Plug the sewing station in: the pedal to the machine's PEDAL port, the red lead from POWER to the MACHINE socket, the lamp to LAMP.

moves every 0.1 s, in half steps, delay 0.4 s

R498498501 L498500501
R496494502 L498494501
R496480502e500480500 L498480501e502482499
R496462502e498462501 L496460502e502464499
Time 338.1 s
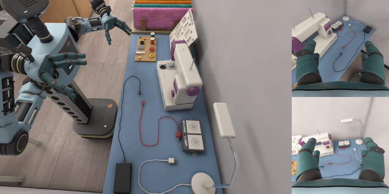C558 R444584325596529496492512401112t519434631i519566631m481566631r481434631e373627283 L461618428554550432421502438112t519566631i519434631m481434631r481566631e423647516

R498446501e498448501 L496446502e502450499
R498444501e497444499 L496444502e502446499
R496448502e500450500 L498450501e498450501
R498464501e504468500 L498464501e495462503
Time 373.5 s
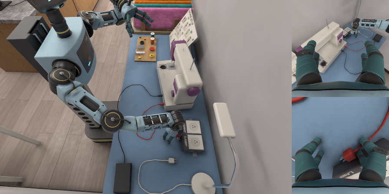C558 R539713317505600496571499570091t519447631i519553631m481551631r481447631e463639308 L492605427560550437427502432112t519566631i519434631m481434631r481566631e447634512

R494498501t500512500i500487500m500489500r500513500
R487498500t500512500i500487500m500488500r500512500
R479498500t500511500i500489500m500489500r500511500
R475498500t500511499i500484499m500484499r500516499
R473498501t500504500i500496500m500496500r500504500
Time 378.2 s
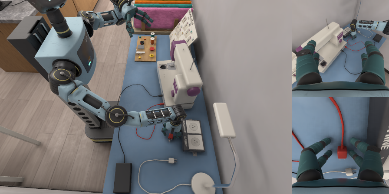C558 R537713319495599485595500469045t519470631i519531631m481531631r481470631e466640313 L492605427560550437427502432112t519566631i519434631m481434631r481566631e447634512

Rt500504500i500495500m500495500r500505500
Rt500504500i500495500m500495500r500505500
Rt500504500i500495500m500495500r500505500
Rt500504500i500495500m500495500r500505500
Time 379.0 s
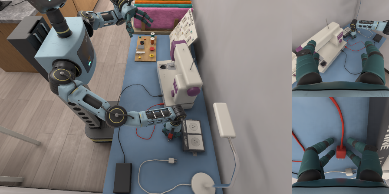C558 R537713319495599485595500469029t519478631i519523631m481522631r481478631e466640313 L492605427560550437427502432112t519566631i519434631m481434631r481566631e447634512

Rt500505500i500495500m500500499
Rt500506500i500495500
R500500500t500506500i500495500
Rt500505500i500495500
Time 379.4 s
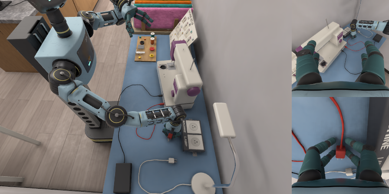C558 R537713319495599485595500469019t519483631i519518631m481520632r481480632e466640313 L492605427560550437427502432112t519566631i519434631m481434631r481566631e447634512

Rt500506500i500495500
Rt500506500i500494500
Rt500506500i500494500
Rt500506499i500494499
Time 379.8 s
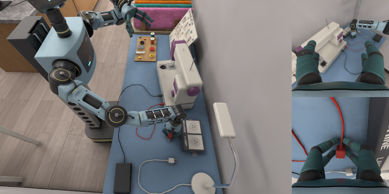C558 R537713319495599485595500469008t519489631i519513631m481521631r481480632e466640313 L492605427560550437427502432112t519566631i519434631m481434631r481566631e447634512

Rt500504499i500496499r500503500
Rt500518491i500474486m500477491r500525490
Rt500530479i500458467m500458475r500543473
Rt500538468i500450448m500449458r500550456
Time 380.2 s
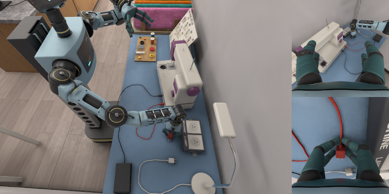C558 R537712319495599485595500469002t519493632i519511633m481521631r481480632e466640314 L492605427560550437427502432112t519566631i519434631m481434631r481566631e447634512

hold
Ri500451450
hold
hold
R497476499498502496500
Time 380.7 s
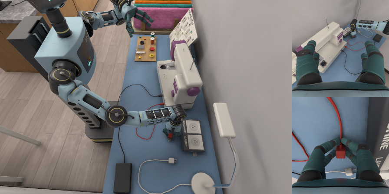C558 R537713319495599485595500469000t519494632i519509632m481518631r481484631e466640314 L492605427560550437427502432112t519566631i519434631m481434631r481566631e447634512

R497450499499504494500
R500416500501512484500t500534475i500455459m500455467r500545465
R503396501504520473500t500532477i500456463m500457470r500543469
R507400505506528460500t500535473i500453456m500453464r500546462
R511416508508534451500t500537469i500451450m500450458r500549457e457478437
R515436508510536447500
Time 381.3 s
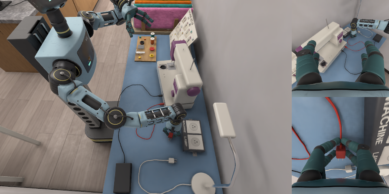C558 R537708319498599485595497468000t519494632i519509632m481518631r481484631e465639311 L493605427560550437427502432112t519566631i519434631m481434631r481566631e447634512

R518448509514538445500
R518456509518538443500
R518456509519536442500
R521456509522534443500
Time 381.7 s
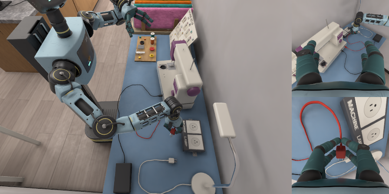C558 R539691320520597486584476452000t519494632i519509632m481518631r481484631e458635300 L492605427560550437427502432112t519566631i519434631m481434631r481566631e447634512

R521456509525532444500t498532475i500456458m500453464r500546463
R522458511529530444500t498530478i500459464m500457469r500543468
R522462511531528443500t498532475i500456458m500453464r500546463
R524468512534526444500t498535471i500454452m500451458r500549457
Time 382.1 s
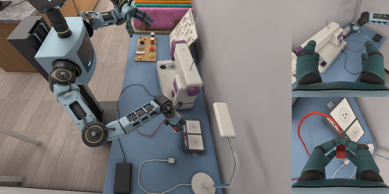C558 R544683321549586487559456432000t520496631i519506631m481518631r481484631e451634292 L492605427560550437427502432112t519566631i519434631m481434631r481566631e447634512

R529476512534524444500
R534488514536520445500e488532507
R540498515539516445500
R543504518541512445500
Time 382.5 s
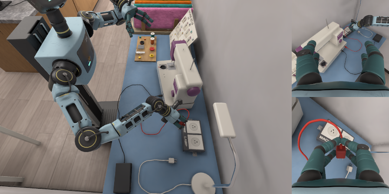C558 R549676323573567488529454416000t520496631i519506631m481519631r481484631e445635288 L492605427560550437427502432112t519566631i519434631m481434631r481566631e447634512

R549508519540508447500e496586548
R549512515537506454500e496598565
R550518510531504461500e497600581
R546524501524504469500e500588586
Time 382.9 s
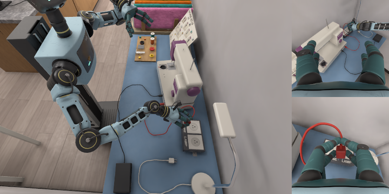C558 R556673325590542491505469405000t520496630i519506631m481518631r481484631e442641289 L492605427560550437427502432112t519566631i519434631m481434631r481566631e447634512

R539528497518502479500e504572584
R523522497511502487500e501550563
R510514497e501530540
R502506499e499518523
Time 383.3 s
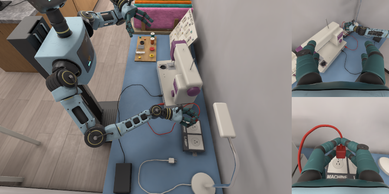C558 R566674328598518495496490401000t519496630i519506631m481519631r481484631e442655298 L492605427560550437427502432112t519566631i519434631m481434631r481566631e447634512

Rt500535471e499512516
R498502501
R497500499
hold
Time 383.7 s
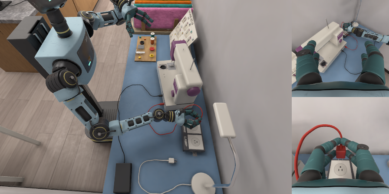C558 R570678327599511495495497400000t518496631i519506631m481519631r481484631e442665309 L492605427560550437427502432112t519566631i519434631m481434631r481566631e447634512

hold
R498510501e499508516
R497526499498500501500e497518529
R497540499499500503500e495524541
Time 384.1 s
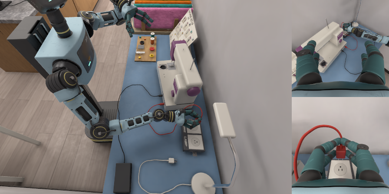C558 R570678327599511495495497400000t518496630i519506631m481519631r481484631e441667311 L492605427560550437427502432112t519566631i519434631m481434631r481566631e447634512

R497546499499500503500e494528548
R497546499499500503500e496526552
R497542499e496524552
R497536499e498518548
R497530499e500514543
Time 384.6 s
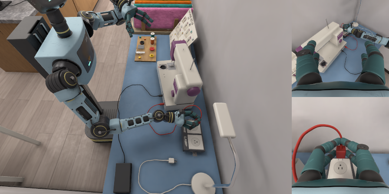C558 R570682327599511495495497400000t518496630i519506631m481519631r481484631e440669314 L492605427560550437427502432112t519566631i519434631m481434631r481566631e447634512

R497524499e503510535
R497518499e503506528
Re502504517
hold
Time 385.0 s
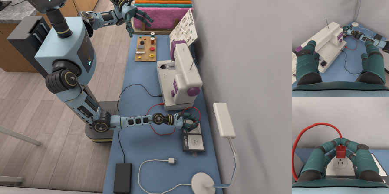C558 R570690327599512495496496400000t518496630i519506631m481519631r481484631e439673323 L492605427560550437427502432112t519566631i519434631m481434631r481566631e447634512

R497500499
hold
hold
hold
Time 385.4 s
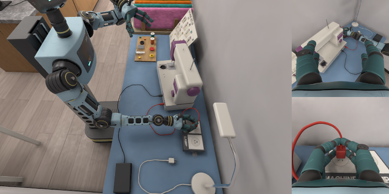C558 R570694327599512495496496400000t518496630i519506631m481519631r481484631e439675328 L492605427560550437427502432112t519566631i519434631m481434631r481566631e447634512

hold
R497502499
R497508499
R497512499
R499514498
R499514498
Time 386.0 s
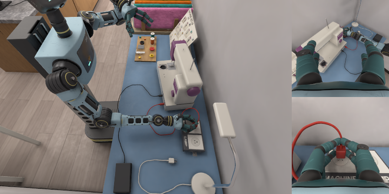C558 R570694327599512495495496400000t518497630i519506631m481519631r481484631e439675328 L492605427560550437427502432112t519566631i519434631m481434631r481566631e447634512

R499516498
R499518498
R499518498
R499520498
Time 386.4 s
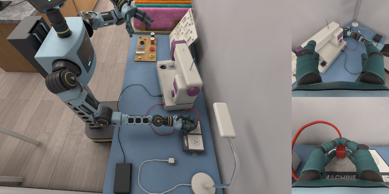C558 R570695327599512495495496400000t518497630i519506630m481518631r481484631e440675330 L492605428560550437427502432112t519566631i519434631m481434631r481566631e447634512

R499524498
R499528498
R499530498
hold
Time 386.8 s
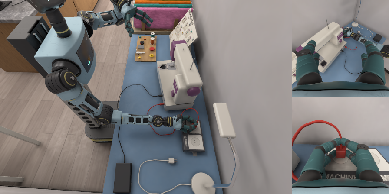C558 R570696327599512495495496400000t518497630i519506630m481519631r481484631e440676333 L492605428560550437427502432112t519566631i519434631m481434631r481566631e447634512

hold
R498516496
R498512496
R498508496
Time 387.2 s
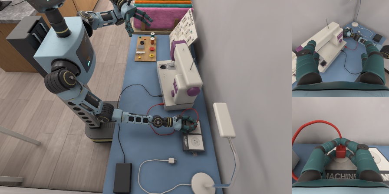C558 R570698327599511495495496400000t519497630i519506631m481518631r481484631e441675336 L492605428560550437427502432112t519566631i519434631m481434631r481566631e447634512

R497504499
R497500499
R497498499
R497494499
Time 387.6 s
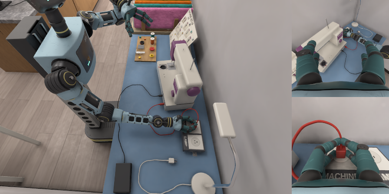C558 R570698327599511495495496400000t519497630i519506631m481519631r481484631e441675336 L492605428560550437427502432112t519566631i519434631m481434631r481566631e447634512

hold
R497494499
hold
R497494499
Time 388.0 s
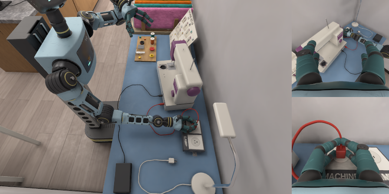C558 R570698327599512495495496400000t518497630i519506631m481519631r481484631e440676333 L492605428560550437427502432112t519566631i519434631m481434631r481566631e447634512

hold
hold
R497496499t500529477i500458460m500454465r500545463
Rt500507493i500480486m500474487r500525486
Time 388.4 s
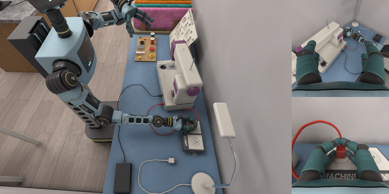C558 R570698327599513495495496400000t518497630i519506631m481518631r481484631e440676332 L493605427560550437427502432112t519566631i519434631m481434631r481566631e447634512

Rt500477501i500517500m500506499r500492499
R493494499t500467501i500532500m500519500r500479500
R479486500494500501500t500465501i500537501m500522501r500477500
R459480499488500504500t500480500i500525500m500519501
R436470495476498506500t500494500i500510500m500508500r500492500
R419466493463494511500t500501500i500501500m500501500r500499500
R421472487448492516500t500502500e452458371
